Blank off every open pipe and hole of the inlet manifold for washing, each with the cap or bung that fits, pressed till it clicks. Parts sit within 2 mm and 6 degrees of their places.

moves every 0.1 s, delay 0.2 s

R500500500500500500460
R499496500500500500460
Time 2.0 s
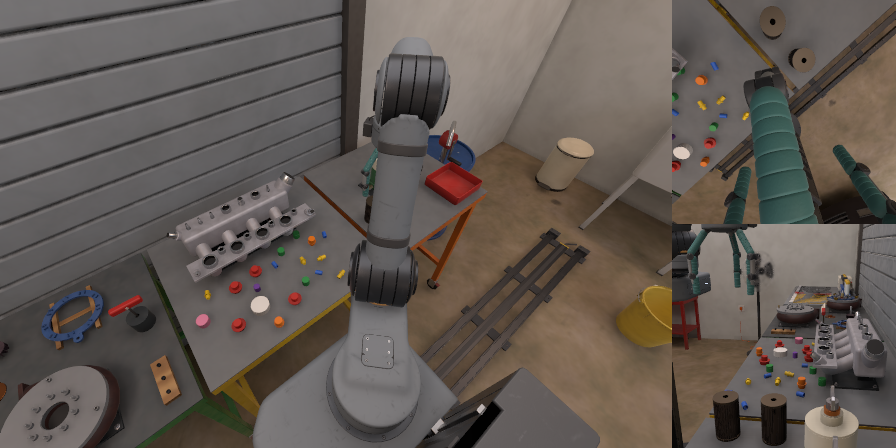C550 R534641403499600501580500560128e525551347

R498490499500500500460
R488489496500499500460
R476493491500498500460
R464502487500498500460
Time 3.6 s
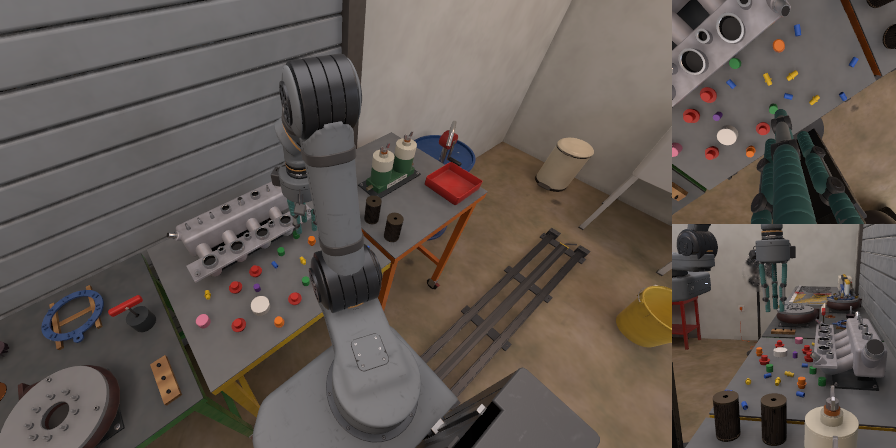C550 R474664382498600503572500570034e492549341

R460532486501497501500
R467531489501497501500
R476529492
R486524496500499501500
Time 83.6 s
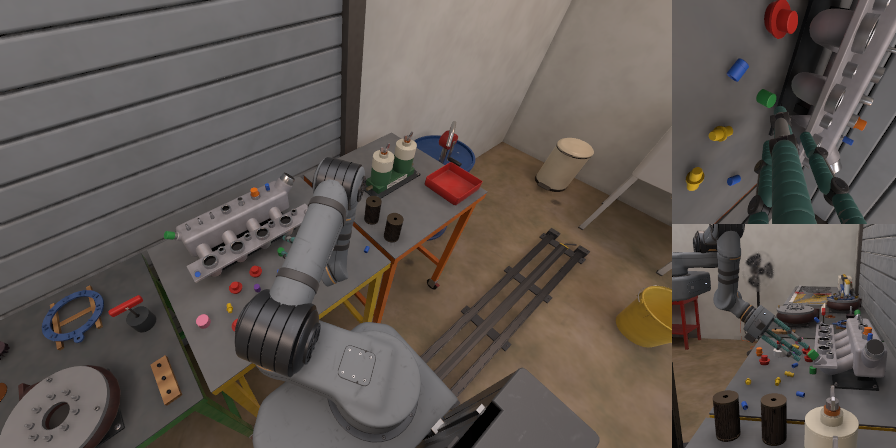C550 R460704395454563562411461474042e498599359

R495508505
R498503502500500500500
hold
hold
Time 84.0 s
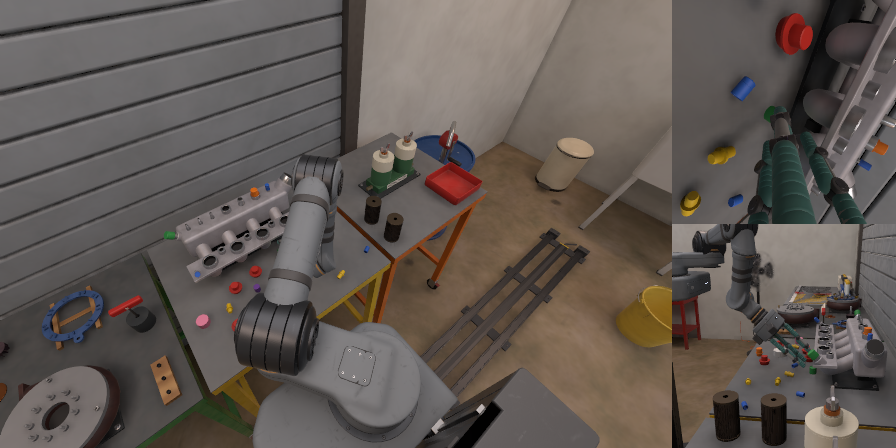C550 R457708397456567559411463475042e492600360

R500500501
R497504504
R495507507
R494508508
R494508508
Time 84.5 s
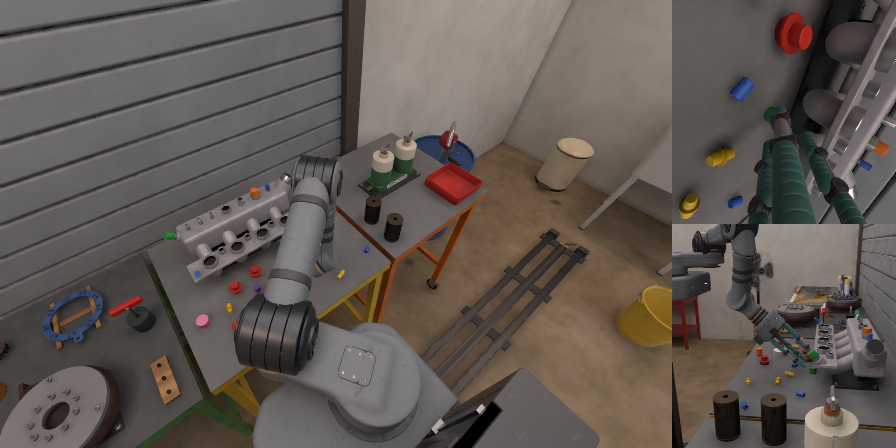C550 R456709398456567560411463475042e490602361

R494508507
R494508506
R496506505
R498504503
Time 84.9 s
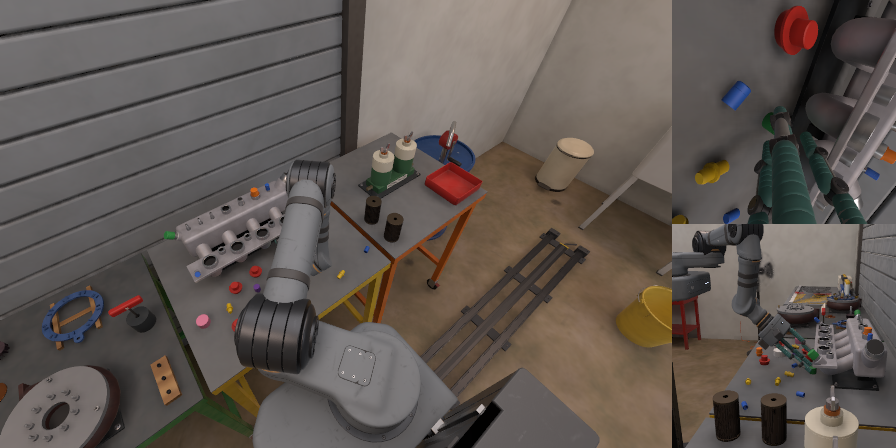C550 R453713401455567559411463475042e487605362

hold
hold
hold
R500500500500500500460
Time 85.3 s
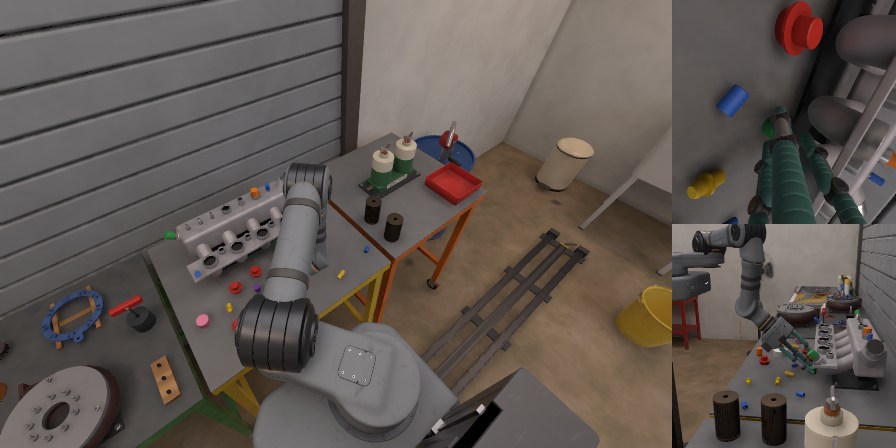C550 R453714402455567560411463475042e486606362

R500500500500500500460
R500500500500500500460
hold
hold
hold
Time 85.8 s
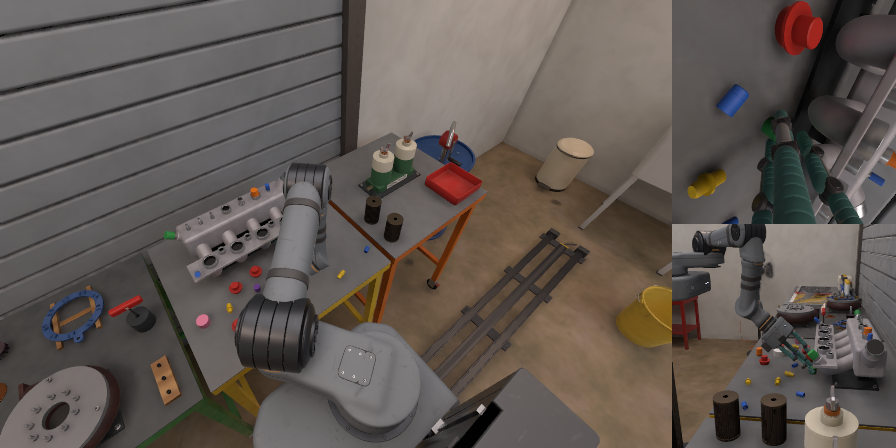C550 R453714402456567560411463475030e486606362

hold
hold
R502497498
R505493494
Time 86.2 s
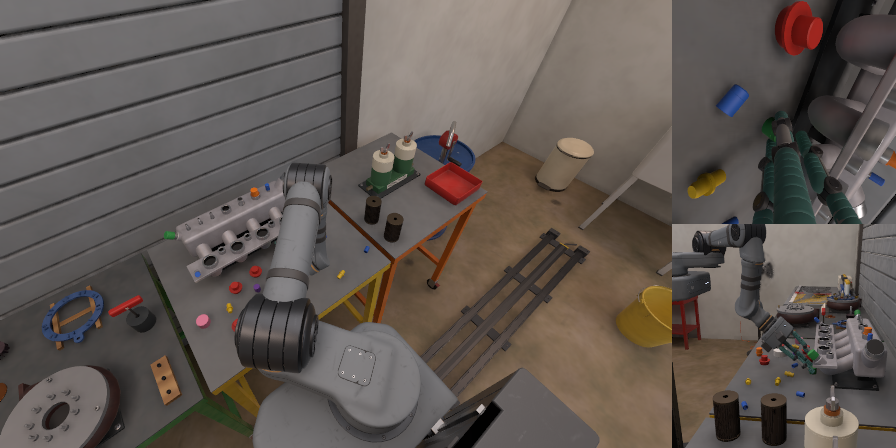C550 R453714402455567560411463475029e486606362

R510488488
R514482481
R518475475500497500500
R520469469500494500500
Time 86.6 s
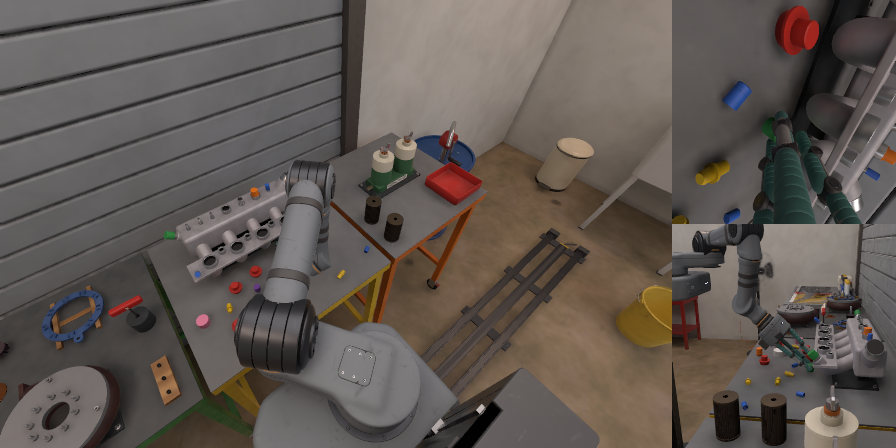C550 R456710398456567560410463475029e491601360

R514463474499493500500
R500456488499492500500e504452473
R486455504499492500500e481450466
R475458517500493500500
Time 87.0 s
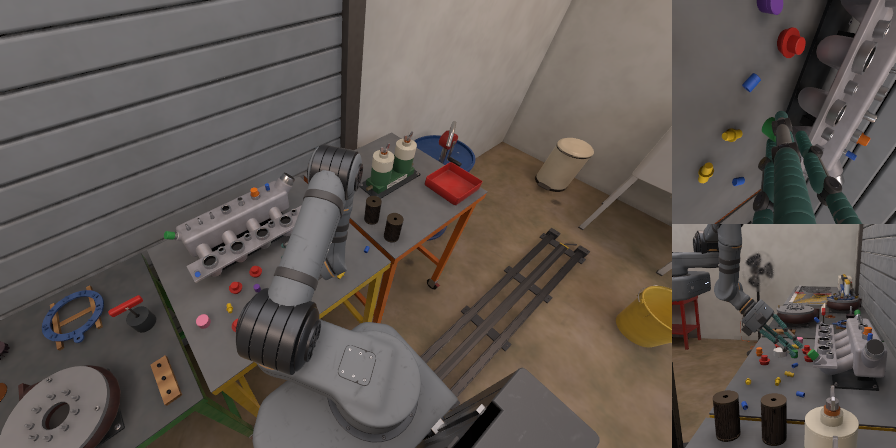C550 R462696387452568556412464469029e499584352

R470463527500493500500
R469469532500493500500
R468472534500493501500
R465475534501494501500
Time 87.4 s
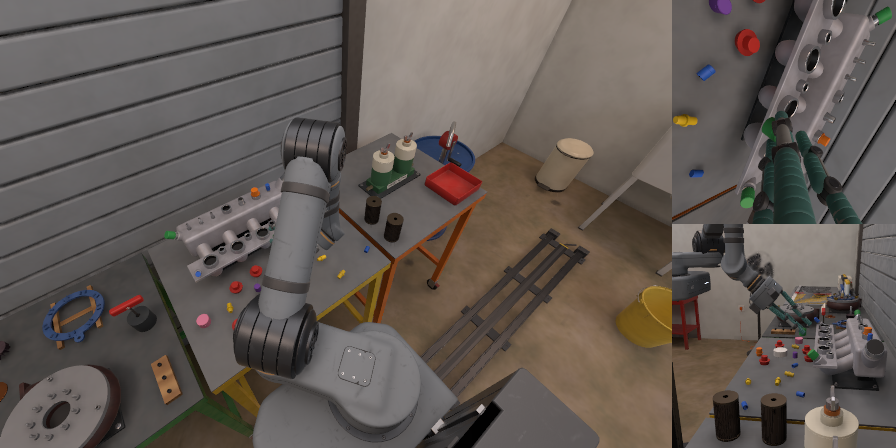C550 R452678396446568549416464459029e488569346

R464478536501494501500
R465482538501494501500
R465487540501494501500
R465492540501494501500
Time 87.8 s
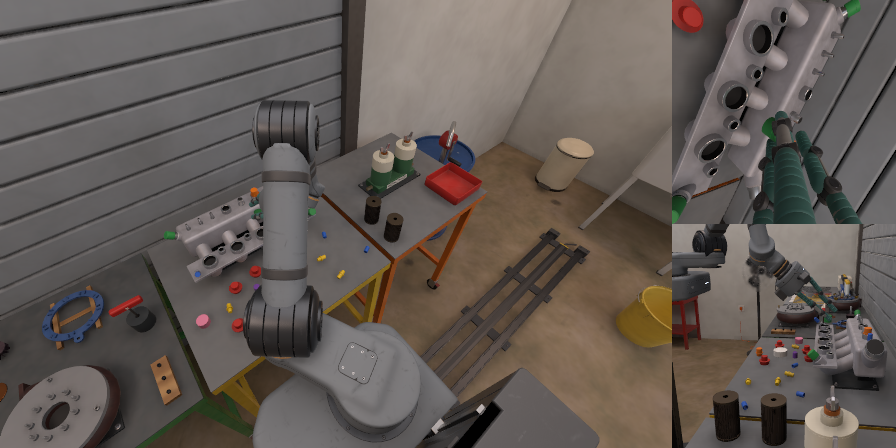C550 R436667411441568544421463451029e480566351

R468500535501494501500
R475509528501496501500
R485514519501498502500
R494515508
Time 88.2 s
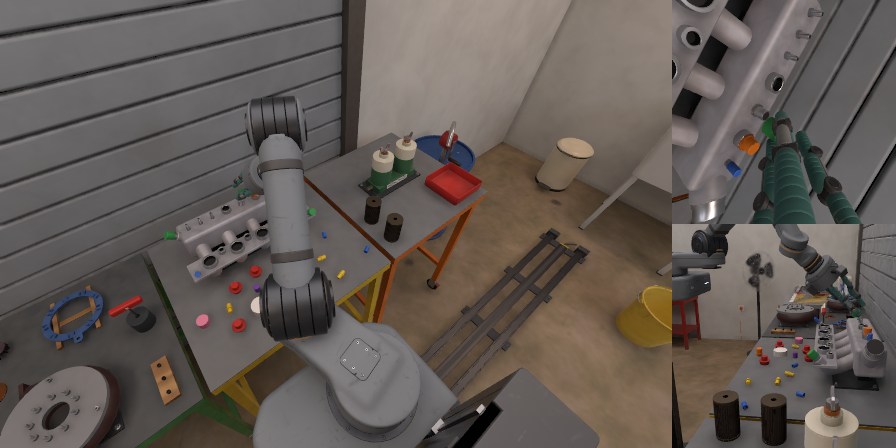C550 R422666427437568538426463444029e475573361

R499512501
hold
hold
hold
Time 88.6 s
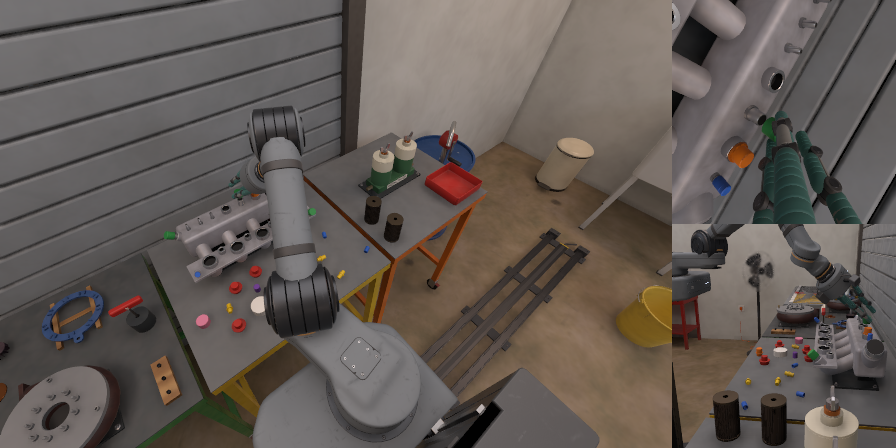C550 R419671431435566538427462443029e474578364

hold
R500501500
R500502499
R500503499
R500505499
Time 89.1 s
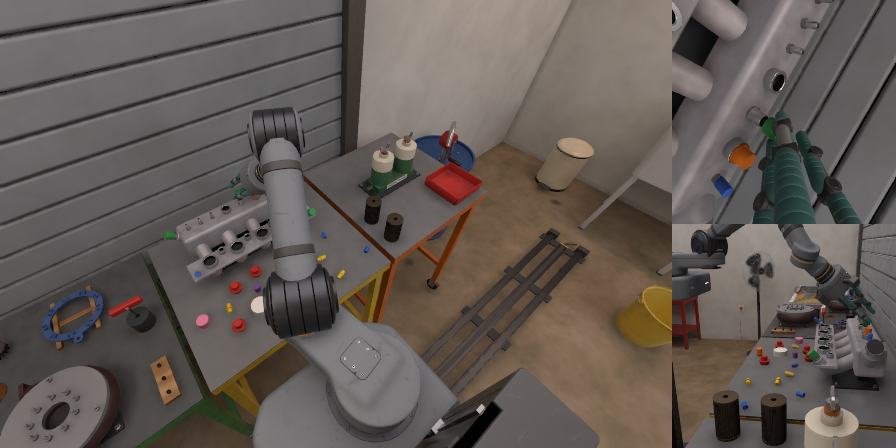C550 R419671431436566538427462443029e474578364

R500506500
R500506500
R500505500
R500505500
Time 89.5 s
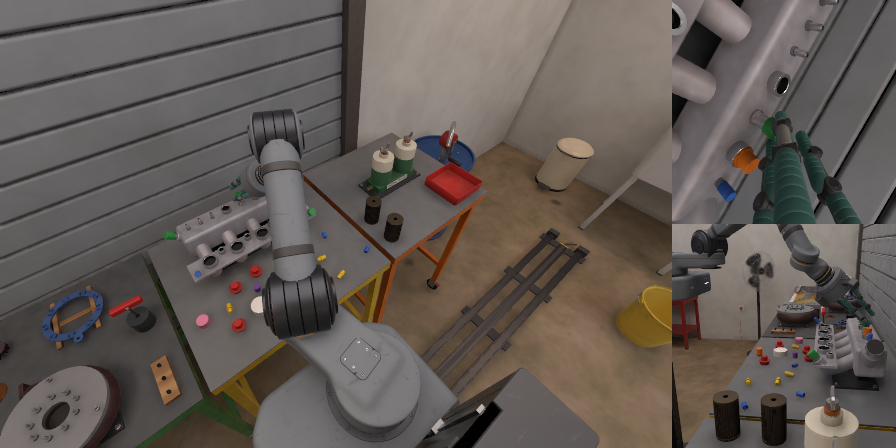C550 R419673431436566538427462443029e474580365

R500506500
R500506500
R500505500
R500505500
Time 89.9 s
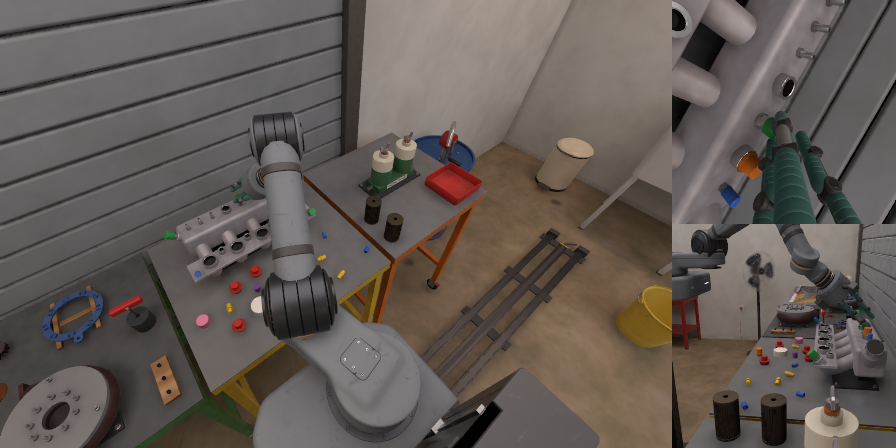C550 R419676430436566538427462443029e474581366

R500506500
R500508500499500499500
R500511500
R500513500
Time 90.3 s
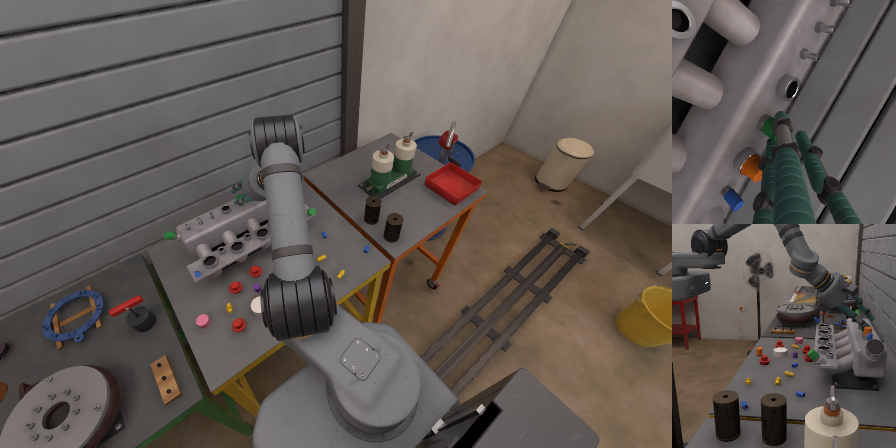C550 R419677431435566538428462442029e473583367

R500515500
R500518500
R500520500
R500522501
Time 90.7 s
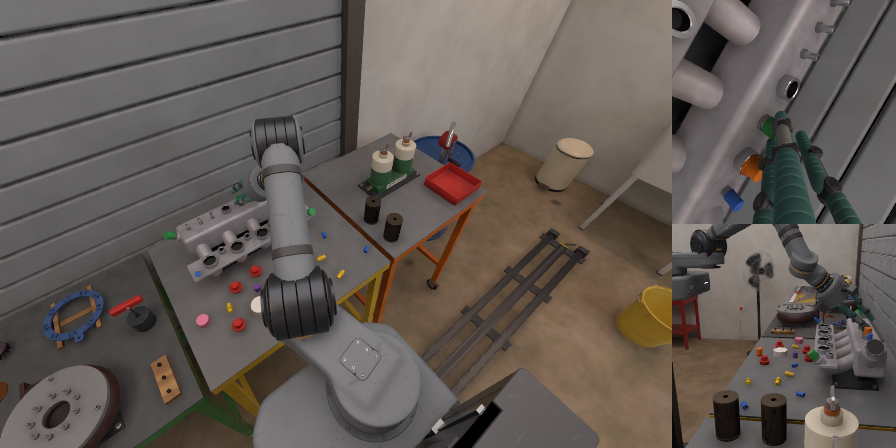C550 R418677432435565539428462442029e473583368

R498503503499500499500
R499503502498500498500
hold
hold
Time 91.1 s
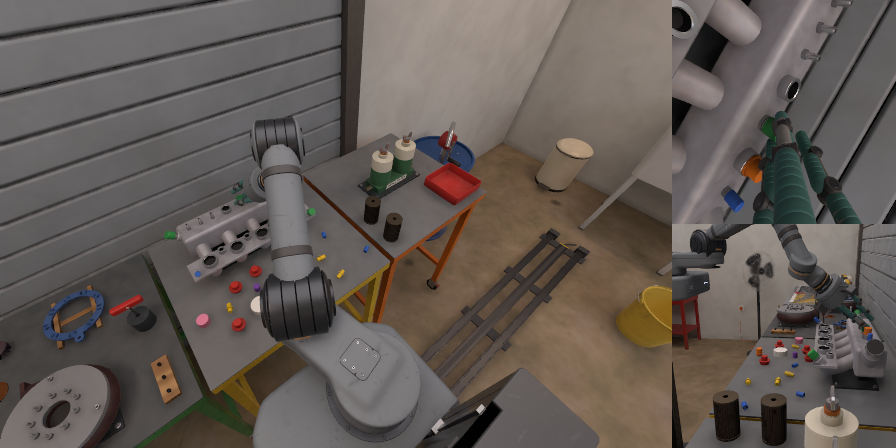C550 R419677431435565538428463442029e474582366

hold
hold
R500502501498501500500
hold
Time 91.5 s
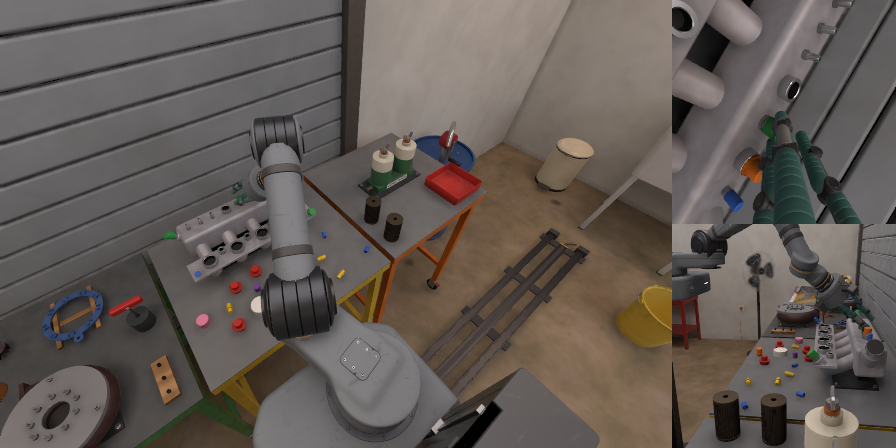C550 R419677431435566538428463442029e473582367

R500501501
R500501501499500500500
hold
hold
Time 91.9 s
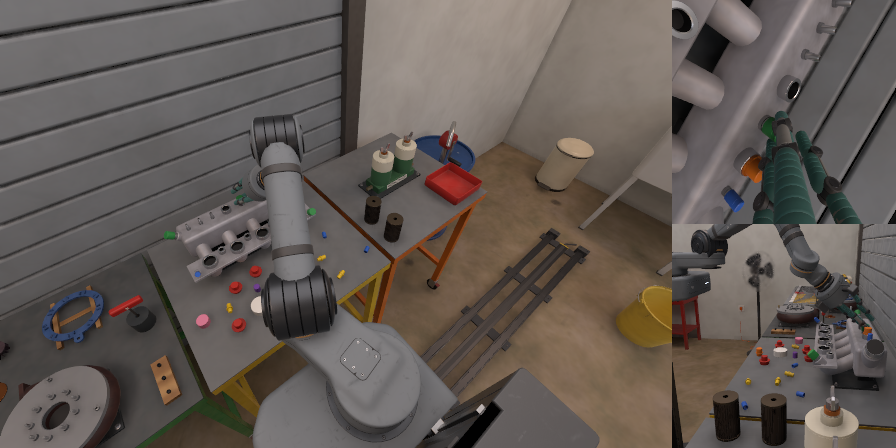C550 R419677431436566538427463442029e473582367

R500501501499500500510
hold
hold
R500501500
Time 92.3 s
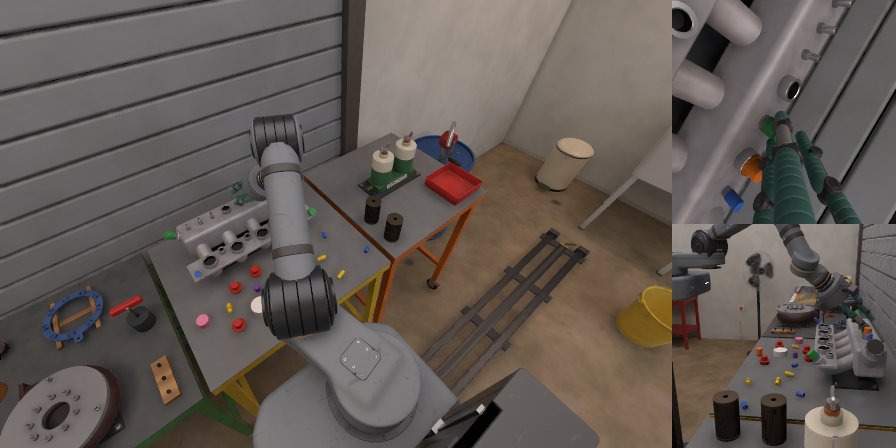C550 R419677431436567538427463442030e474582367

hold
hold
R500496499
R500489499
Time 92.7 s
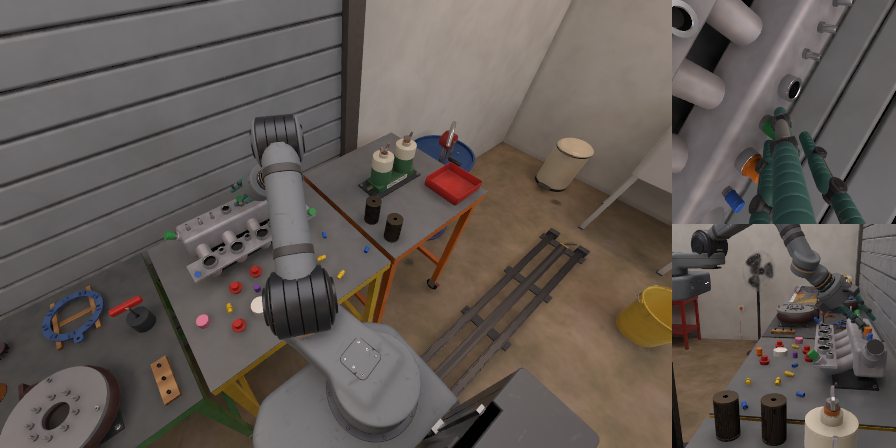C550 R419677431436567537427462442039e474582367

R503483498498502500500
R507478495495505501500
R514481491490509501500
R520490486485514501500
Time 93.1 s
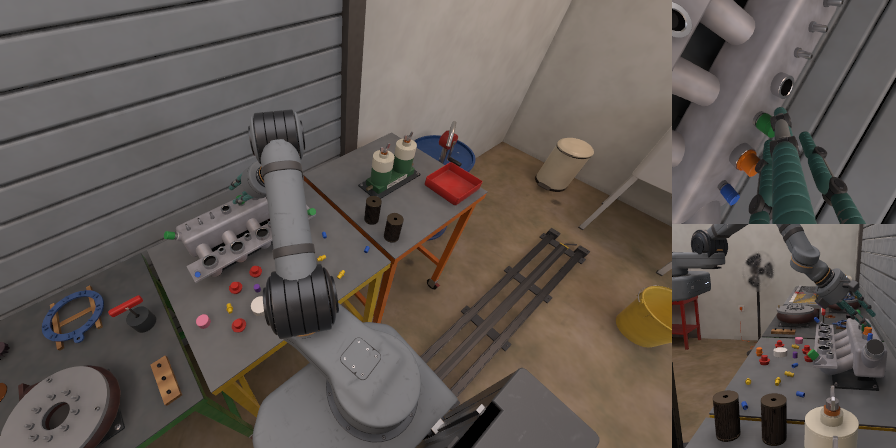C550 R420672430436567537426461445039e475576364

R525499484482518502500
R526504482481519502500
R527507482481520501500
R528508481482520500500
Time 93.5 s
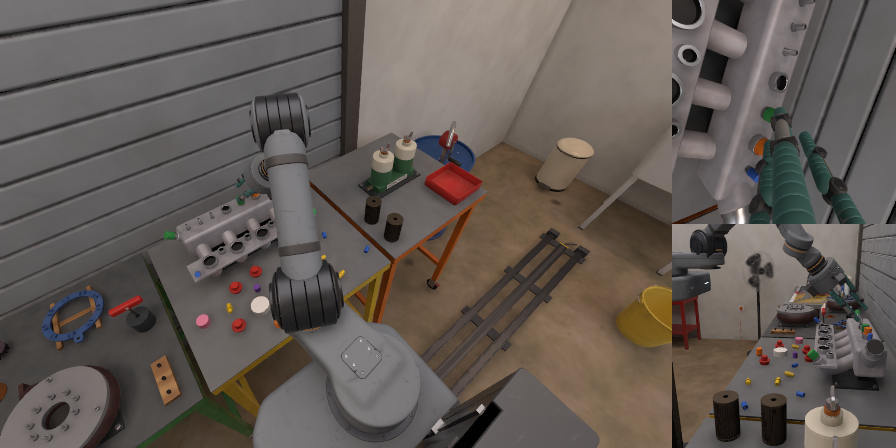C550 R429668424442574535418449473039e479568360

R528510481483520500500
R528511481484521501500
R528511481484522500500
R529511481485522500500
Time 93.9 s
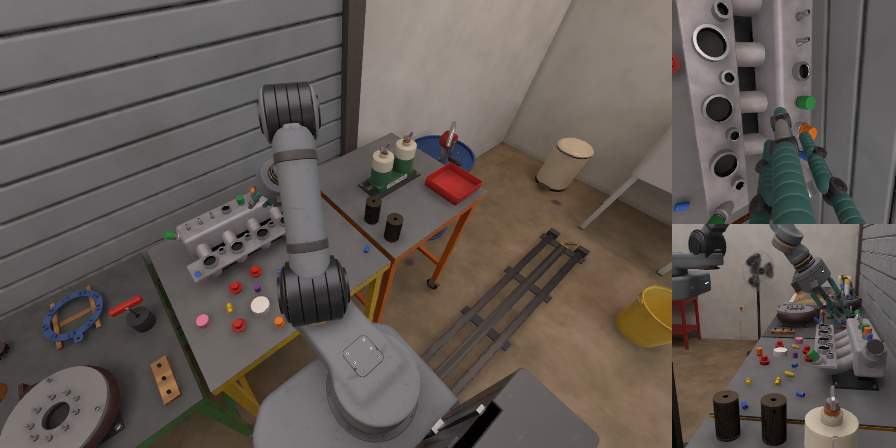C550 R441672415451582531417446513039e483563358

R528512481486522500500
R528513480486522499500
R528512480486523499500
R529513480487523499500
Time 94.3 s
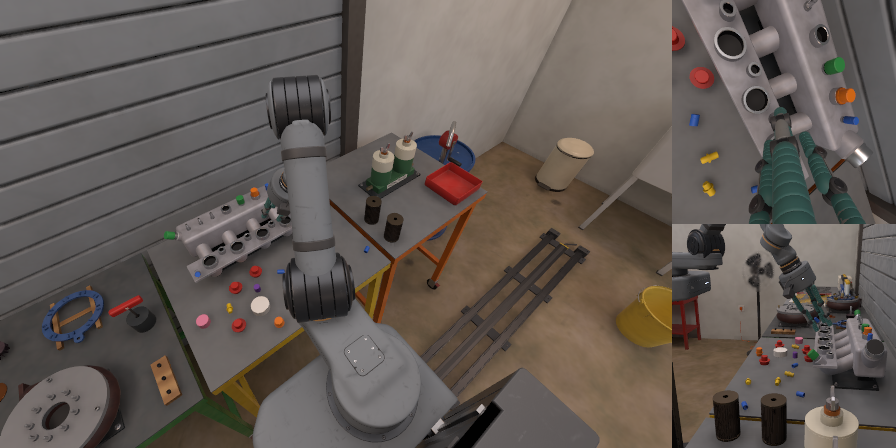C550 R453676407461588528429452552039e487561357

R529513481488524498500
R528513481489524498500
R528513481489524498500
R528514481490524497500
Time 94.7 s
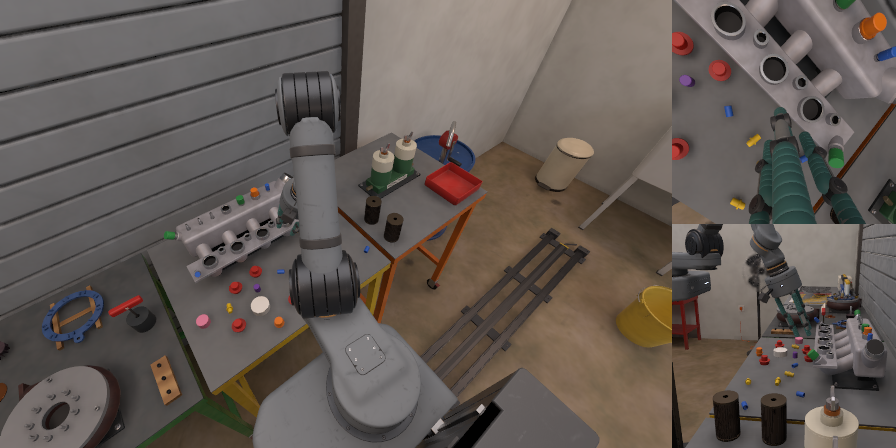C550 R466682398471593523453465581039e491559357

R528514481491524497500
R527515481491525497500
R527515481492525496500
R527515482493525496500
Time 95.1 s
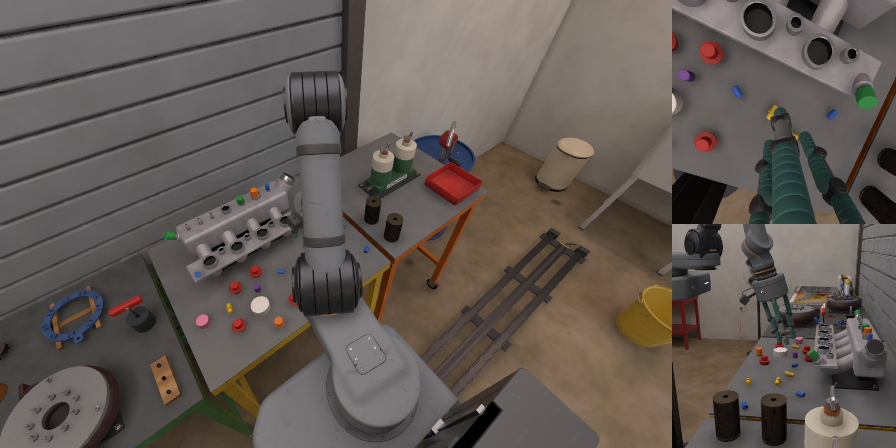C550 R478687390482597518486479597039e493560358

R526515482494525496500
R525516483494526496500
R524517484495526495500
R524518485496526494500
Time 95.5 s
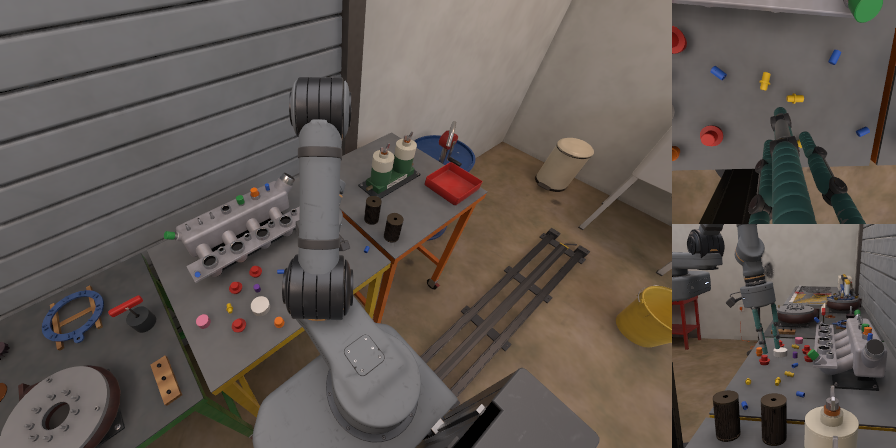C550 R490694382492599513524490597039e495565359

R521519487497523495500
R516519490498518495500
R512519494498512496500
R506516498499506498500
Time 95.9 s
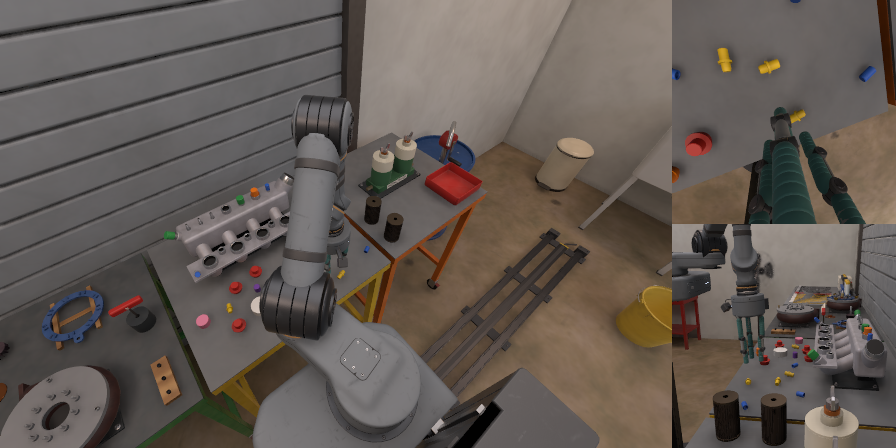C550 R500703376502600508557492582039e495573357

R502511501
hold
hold
hold
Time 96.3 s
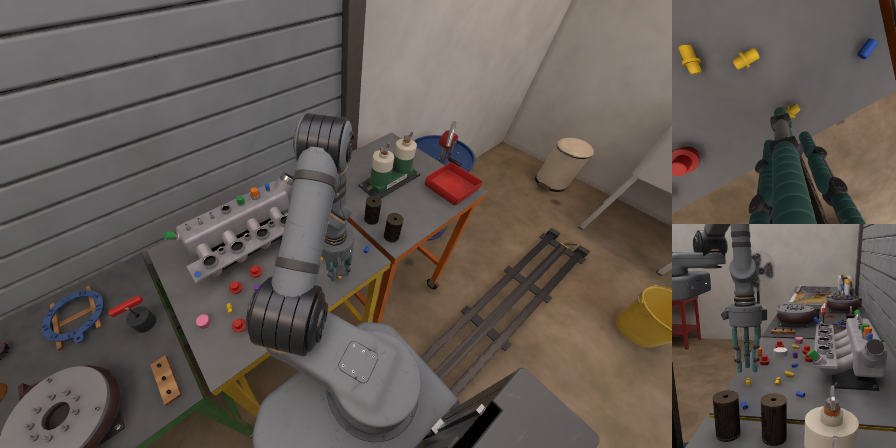C550 R502709375505600506563492577039e495578357

hold
R499506500500500500490
R499512500501501500500
R499513500
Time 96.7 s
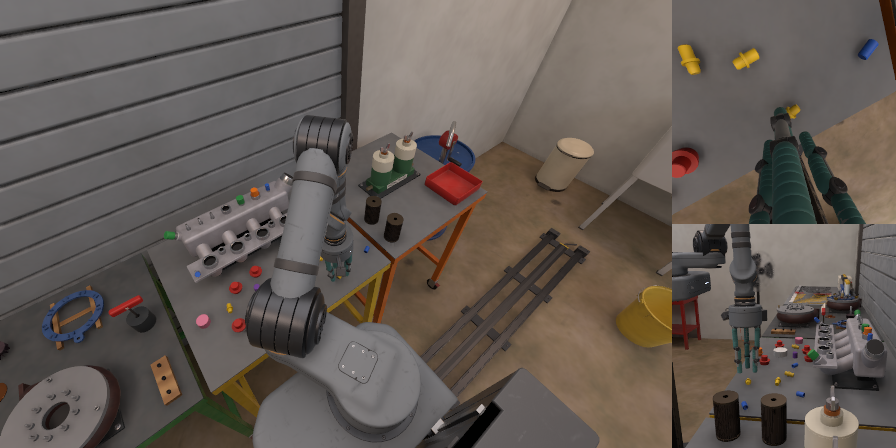C550 R502709375505600506563492577039e495579357

R498511499
R499511500
R501512501
R501509501
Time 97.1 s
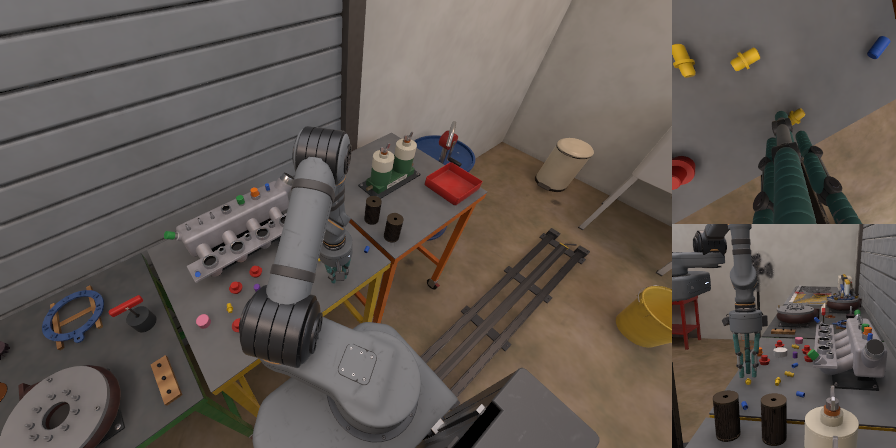C550 R501714375505600507564491577029e494584356

R500505501
hold
hold
R500500500500500500471
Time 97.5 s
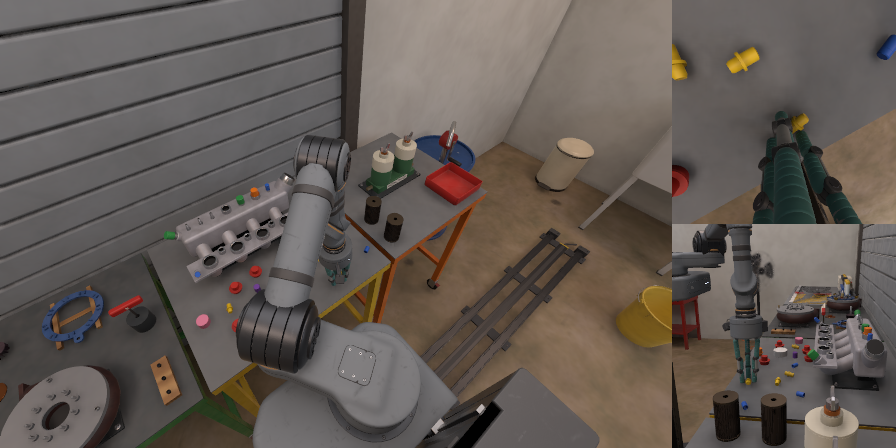C550 R502718375505600507564491577029e494587356

hold
hold
hold
hold
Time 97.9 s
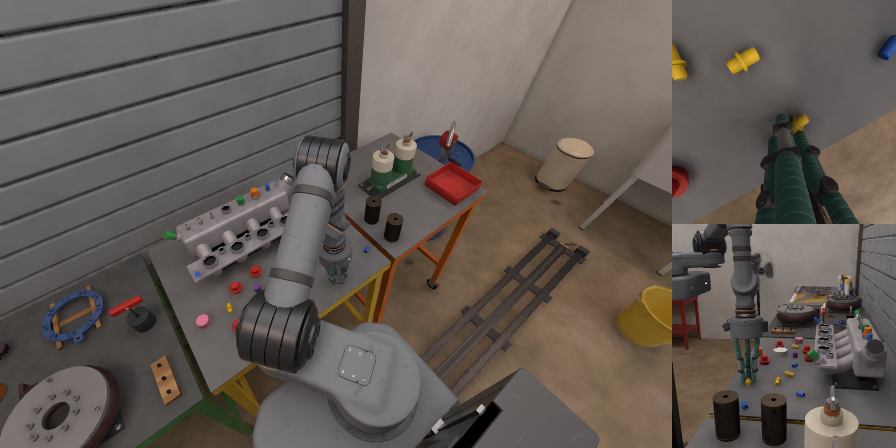C550 R502718375505600507564491577018e494587356

R500499500
R500494500
R500486500501500500500
R498478503503504502500
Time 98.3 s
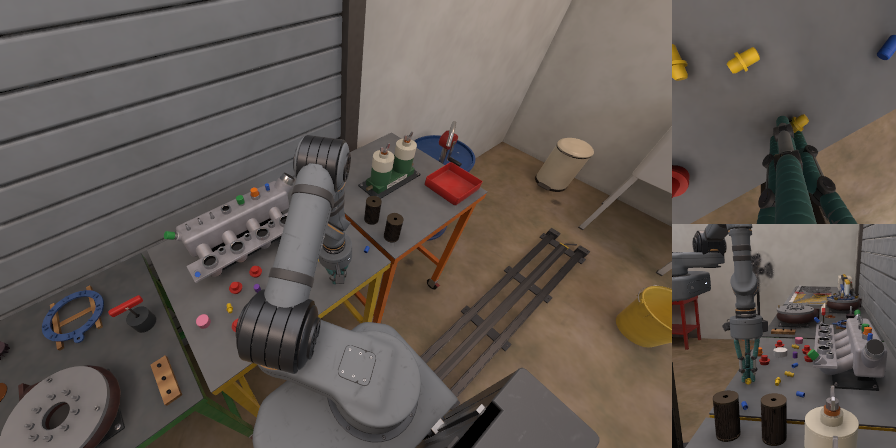C550 R502717375505600507564491577016e494586356

R495474506506508506500
R492476510509513510500
R491479513511517513500
R489482516512518515500
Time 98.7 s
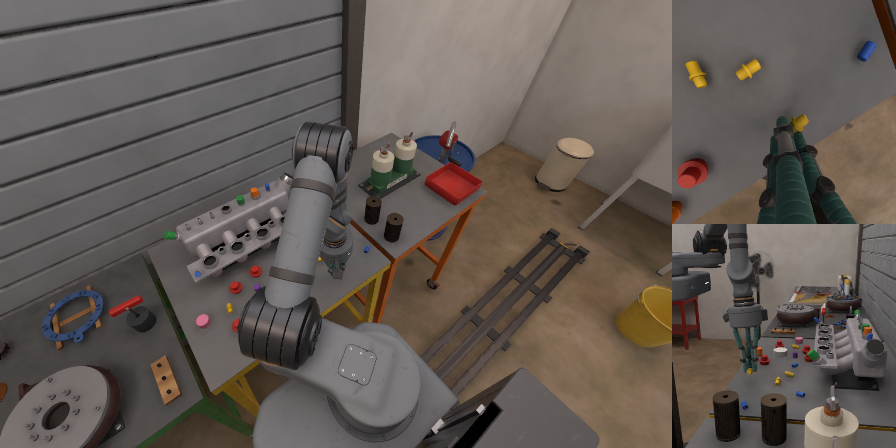C550 R500706378499599516573490568015e496576351

R488483518512518516500
R487484519511518518500
R486485519510518519500
R486485520510517520500
